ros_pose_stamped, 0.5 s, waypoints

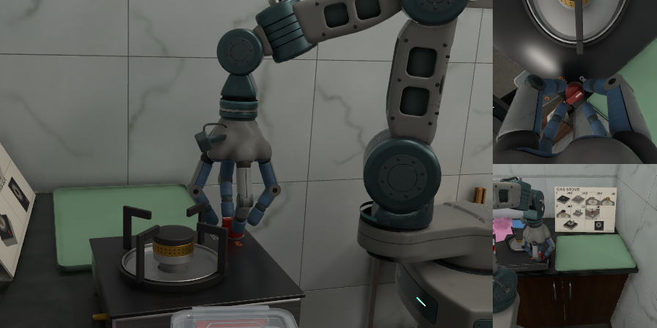R 467 0 106, 1 4 -100, 16 -99 -4, 47, tips 0 -33 158, 33 0 157, 0 33 157, -32 0 157. Base. Camera 558 975 453, -11 -96 -26, -99 10 5
pose: {position: {x: 0.4667, y: 0.0001, z: 0.1061}, orientation: {x: -0.996, y: -0.081, z: -0.006, w: 0.020}}
gripper: {position: 0.0470}
thumb: {thumb_x: 0.0000, thumb_y: -0.0329, thumb_z: 0.1577}
index: {index_x: 0.0330, index_y: 0.0000, index_z: 0.1574}
middle: {middle_x: 0.0000, middle_y: 0.0331, middle_z: 0.1573}
ring: {ring_x: -0.0325, ring_y: 0.0000, ring_z: 0.1572}
base: {forward: 0.0000, left: 0.0000, turn_left: 0.000}

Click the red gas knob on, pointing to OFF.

pose: {position: {x: 0.4667, y: 0.0001, z: 0.1061}, orientation: {x: -0.997, y: -0.077, z: 0.001, w: 0.002}}
gripper: {position: 0.0406}
thumb: {thumb_x: 0.0000, thumb_y: -0.0269, thumb_z: 0.1577}
index: {index_x: 0.0271, index_y: 0.0000, index_z: 0.1574}
middle: {middle_x: 0.0000, middle_y: 0.0271, middle_z: 0.1573}
ring: {ring_x: -0.0275, ring_y: 0.0000, ring_z: 0.1572}
base: {forward: 0.0005, left: 0.0000, turn_left: 0.000}
